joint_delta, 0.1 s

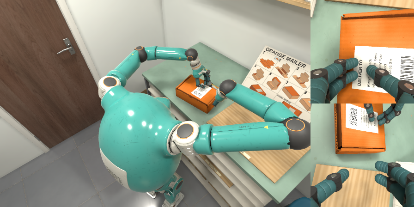R joints 107 87 -92 138 -102 51 -100, 409 -168 183, 46 31 -83, 88 -4 47, 40, tips 0 -30 145, 12 28 146, -12 28 147. L joints 87 39 -69 88 -94 69 -120, 520 -18 100, 15 -35 -92, -98 7 -19, 12, tips 0 15 145, 12 -14 147, -12 -14 146. Torso joints 482. Base. Camera -281 -439 979, 43 50 -75, 65 -75 -12

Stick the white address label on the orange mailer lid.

R508579494433694497281499t500500500i500500500m500500500 L535463472455508563517507t500508502i500501500m500500500 B500500500
